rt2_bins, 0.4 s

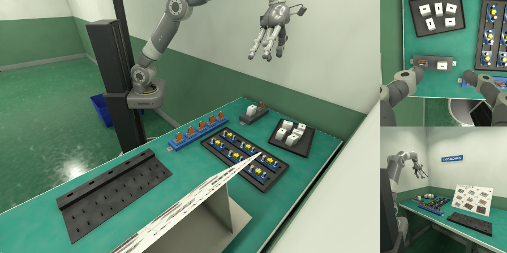R 689 -210 363, 16 -19 -97, -77 -64 0, 60, tips 0 -43 176, 30 125 157, 0 40 178, -30 125 157. Base. Camera 332 -987 564, 0 80 -61, 100 0 0

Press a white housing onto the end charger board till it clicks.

0 128 128 128 128 128 128 154 128 128 128 128 128 128 128 128 128 128 128 128 208 128 128
